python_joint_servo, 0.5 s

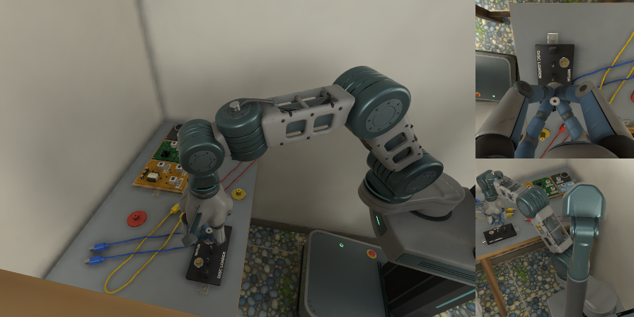R joints -28 -3 38 70 -1 72 68, 616 318 107, 0 0 -100, 79 -61 0, 9, tips 0 -14 157, 14 0 157, 0 14 157, -14 0 157. Torso joints 528. Base. Camera 482 568 596, 20 -72 -67, -95 -30 3
arm.servo_j([-0.484, -0.044, 0.671, 1.214, -0.011, 1.257, 1.192])
arm.gripper.move(0.009)
arm.move_thumb(0.000, -0.014, 0.157)
arm.move_index(0.014, 0.000, 0.157)
arm.move_middle(0.000, 0.014, 0.157)
arm.move_ring(-0.014, 0.000, 0.157)
torso.move(0.528)
base.move(0.000, 0.000, 0.000)

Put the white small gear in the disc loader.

arm.servo_j([-0.529, -0.061, 0.736, 1.161, -0.009, 1.244, 1.241])
arm.gripper.move(0.000)
arm.move_thumb(0.000, -0.002, 0.151)
arm.move_index(-0.005, 0.000, 0.146)
arm.move_middle(0.000, -0.005, 0.147)
arm.move_ring(0.005, 0.000, 0.146)
